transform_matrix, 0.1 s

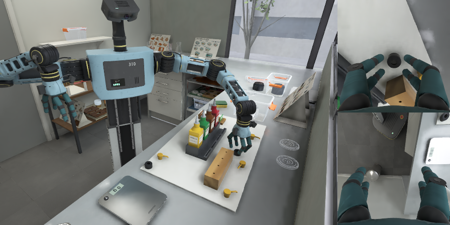R 280 -300 303, 0 0 -100, 83 56 0, 112, tips 19 -66 131, 19 66 131, -19 66 131, -19 -66 131. L 474 458 48, 0 -1 -100, 100 6 0, 40, tips 18 28 131, 19 -28 131, -19 -28 131, -19 28 131. Base. Camera 1114 -191 667, -82 35 -45, 39 92 0
right matrix: -0.564 0.826 -0.002 0.280 0.826 0.564 0.001 -0.300 0.002 -0.001 -1.000 0.303; gripper: 0.112; thumb: 0.019 -0.066 0.131; index: 0.019 0.066 0.131; middle: -0.019 0.066 0.131; ring: -0.019 -0.066 0.131
left matrix: -0.059 0.998 -0.001 0.474 0.998 0.059 -0.005 0.458 -0.005 -0.001 -1.000 0.048; gripper: 0.040; thumb: 0.018 0.028 0.131; index: 0.019 -0.028 0.131; middle: -0.019 -0.028 0.131; ring: -0.019 0.028 0.131
base: 0.000 0.000 0.000

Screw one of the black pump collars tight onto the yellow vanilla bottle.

left matrix: -0.059 0.998 -0.001 0.475 0.998 0.059 -0.005 0.457 -0.005 -0.001 -1.000 0.033; gripper: 0.032; thumb: 0.018 0.025 0.131; index: 0.019 -0.024 0.131; middle: -0.019 -0.024 0.131; ring: -0.019 0.024 0.131
